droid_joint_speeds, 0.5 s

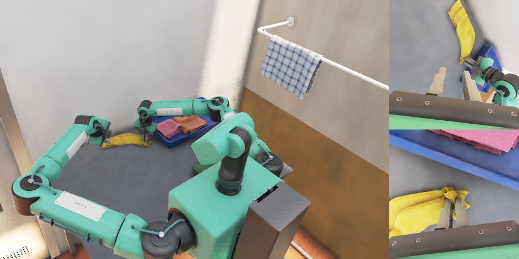R joints 93 21 -109 61 -79 76 -78, 751 -171 16, 1 0 -100, -89 -45 -1, 7. L joints 101 35 -99 89 -72 50 -102, 703 60 180, 27 -57 -78, 39 -67 63, 32. Torso joints 536. Base. Camera -314 552 1100, 55 -57 -61, -66 -74 9

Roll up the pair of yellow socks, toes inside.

[0.00, 0.00, 0.00, 0.00, 0.00, 0.00, 0.00, 0.94, -0.14, 0.16, 0.15, 0.14, 0.39, -0.17, 0.19, 0.71, -0.002, 0.000, 0.000, 0.000]
